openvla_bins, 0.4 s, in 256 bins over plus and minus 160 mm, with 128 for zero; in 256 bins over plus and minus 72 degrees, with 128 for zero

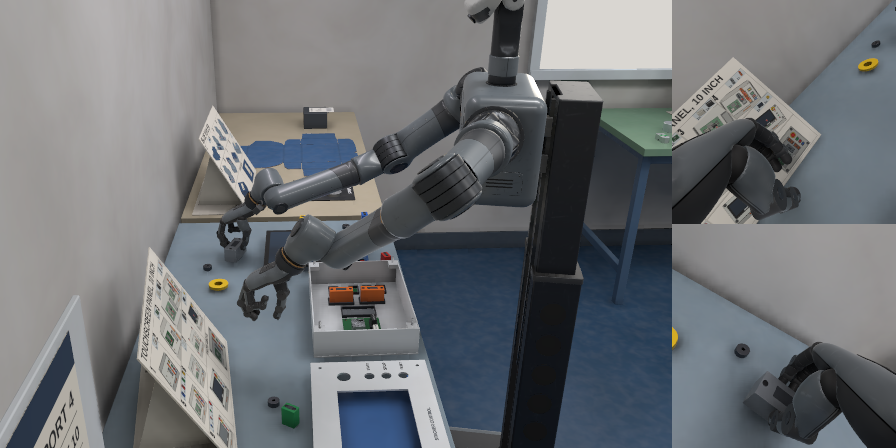R -292 60 2025, -1 91 41, -97 -11 21, 30, tips 16 24 123, 26 71 124, 6 71 124, -13 40 63. L -151 189 1503, 0 91 41, 99 6 -13, 30, tips 17 -23 123, 26 -70 125, 6 -70 125, -13 -40 67. Base. Camera 928, 1 -91 -41

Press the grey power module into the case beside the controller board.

129 120 125 128 128 128 40 127 116 134 128 133 130 128 132 130 128 128 126 128 128 128 128 128 128 80 128 128 128 128 128 128 128 128 128 128 128 128 128 128 128
